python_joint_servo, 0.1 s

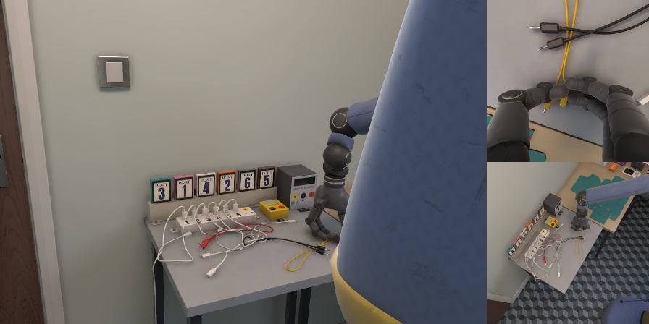R joints 37 60 -59 77 -67 -19 92, 653 -622 0, 0 0 -100, 100 6 0, 0, tips 0 -11 155, 15 5 157, -15 10 159. Torso joints 936. Base. Camera 48 349 602, 67 -67 -31, -70 -72 4
arm.servo_j([0.637, 1.055, -1.029, 1.348, -1.165, -0.334, 1.614])
arm.gripper.move(0.000)
arm.move_thumb(0.000, -0.011, 0.155)
arm.move_index(0.015, 0.005, 0.157)
arm.move_middle(-0.015, 0.010, 0.159)
torso.move(0.936)
base.move(0.000, 0.000, 0.000)

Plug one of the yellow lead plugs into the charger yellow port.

arm.servo_j([0.636, 1.052, -1.030, 1.337, -1.163, -0.328, 1.606])
arm.move_thumb(0.000, 0.000, 0.150)
arm.move_index(0.015, -0.001, 0.153)
arm.move_middle(-0.015, -0.002, 0.154)
